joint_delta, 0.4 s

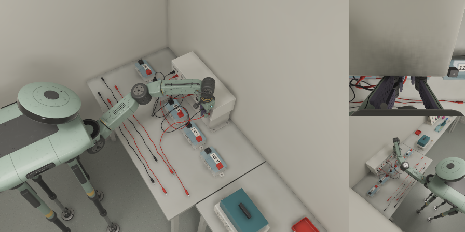R joints -15 109 87 53 -104 -103 -41, 853 -148 170, 0 -1 -100, 2 -100 1, 10. Torso joints 589. Base. Camera 163 -962 1669, 29 49 -82, 86 -52 0

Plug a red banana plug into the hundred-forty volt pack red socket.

R501500500499500500500515 B500500500
